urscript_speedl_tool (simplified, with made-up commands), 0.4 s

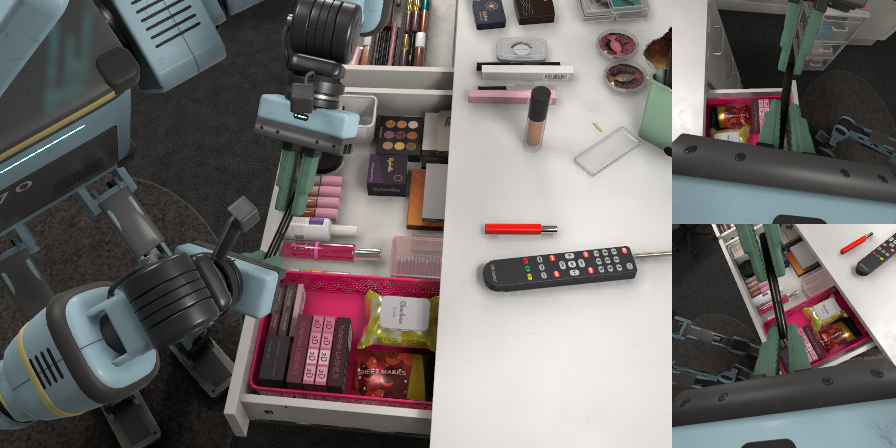R -152 764 495, 27 72 64, 92 0 -40, 11. L -121 746 568, -27 71 -64, -92 -1 38, 10. Camera 1748, -7 81 58, 100 9 0

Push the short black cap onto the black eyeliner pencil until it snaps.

right: speedl(in_tool([-0.031, 0.002, -0.022, 0.00, 0.00, 0.00]), a=5)
right: rq_move(254)
left: speedl(in_tool([0.001, 0.000, 0.001, 0.00, -0.01, 0.00]), a=5)
left: rq_move(254)
